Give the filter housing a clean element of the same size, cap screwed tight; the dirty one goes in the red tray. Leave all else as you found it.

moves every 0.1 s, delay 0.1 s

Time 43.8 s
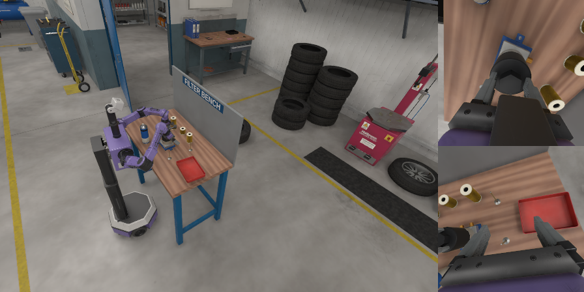C541 R433810620549582529552500415094e392788524 L399833675500600500579500562059e335809719

L500501500500563500500
L500501500500551500500
L500500500500538500500
L500500500500522500500
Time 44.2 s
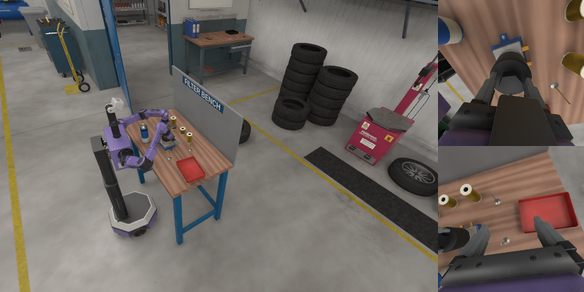C541 R433810620549582529552500415094e392788524 L399833675501600500600499504059e337815718

L500500500500511500500
hold
hold
hold
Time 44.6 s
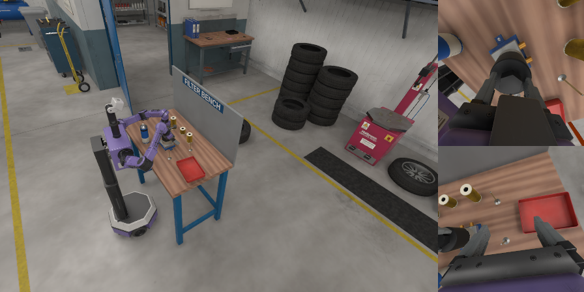C541 R433810620549582529552500415094e392788524 L399833675501600500600499495059e338816718

L499500500500499500460
L499500500500499500460
L499499500500500500460
L500499500500500500490
L500499500500499500490
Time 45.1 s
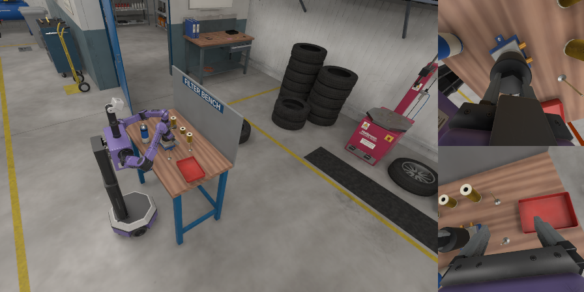C541 R433810620549582529552500415094e392788524 L399833675500600500600500495041e337816718

L500499500500492500490
L500498500500483500500
L500498500500468500500e496490502
L500498500500454500500
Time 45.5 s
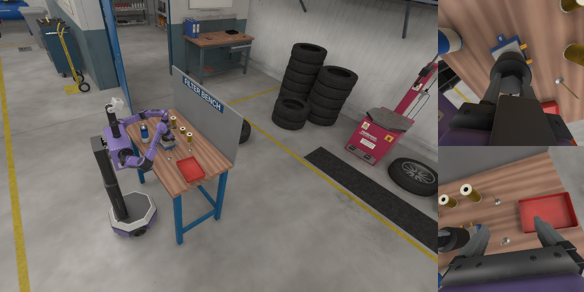C541 R433810620549582529552500415094e392788524 L399833675500600500600500505041e337815718

L500498500500442500500
L500498500500435500500e491475503
L500498500500431500500
L500498500500429500500e490474501
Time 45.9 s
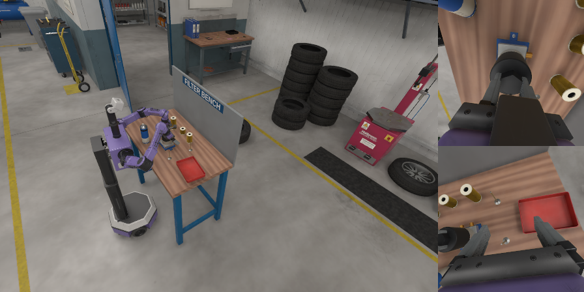C541 R433810620549582529552500415094e392788524 L399833675501600500571500570041e334807719

L500498500500428500500
L500498500500428500500
L500498500500428500500e488471496
L500498500500429500500
